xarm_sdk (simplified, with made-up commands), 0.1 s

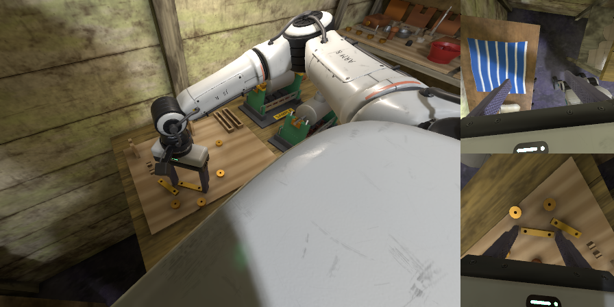R 418 -185 28, 0 0 -100, 88 47 0, 89. L 466 398 295, 0 0 -100, 0 -100 0, 128. Base. Head -46 50. Camera 124 -55 528, 45 -46 -77, -72 -70 0
right.set_servo_cartesian([417.7, -185.3, 27.5, 180.0, 0.0, 117.8])
right.set_gripper_position(591)
left.set_servo_cartesian([466.0, 397.8, 294.9, -180.0, 0.0, 0.0])
left.set_gripper_position(850)
base.move(0.0, 0.0, 0.0)
head.move(-45.9, 50.1)

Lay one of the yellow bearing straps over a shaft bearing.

right.set_servo_cartesian([418.0, -185.0, 23.3, 179.9, 0.1, 117.8])
left.set_servo_cartesian([466.1, 397.5, 295.2, -180.0, 0.0, 0.0])
